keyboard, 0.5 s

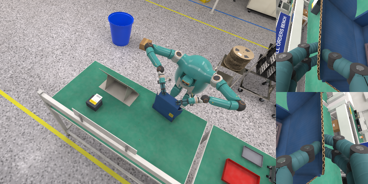R 368 1196 860, 17 41 -90, -37 -82 -44, 0, tips 0 -8 144, 12 7 146, -12 5 146. L 481 1197 764, -91 41 2, 38 82 44, 0, tips 0 6 145, 12 -9 147, -12 -7 147. Base. Camera 1464, 8 81 58, 99 -10 0

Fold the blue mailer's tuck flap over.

R> d6 f19 w8 k19 j16 L> d6 f19 w8 k18 e1 j16 middle 0 1 -1
